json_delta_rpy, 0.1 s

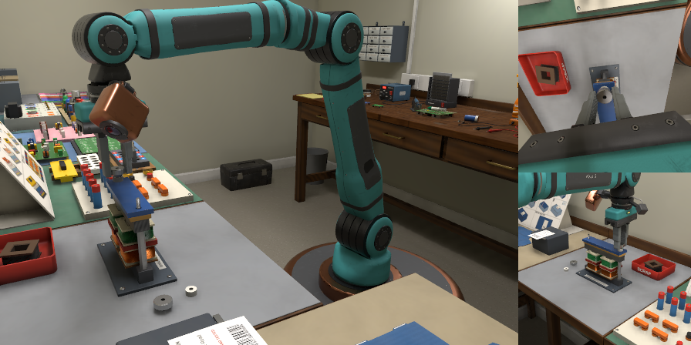R 794 -97 157, 0 0 -100, -99 17 0, 27. Base. Camera 1139 605 390, -68 -67 -31, -70 71 1

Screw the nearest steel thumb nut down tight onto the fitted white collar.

{"arm": {"rotation": {"roll": 0.0, "pitch": 0.0, "yaw": -11.9}, "grip": 0.11}}
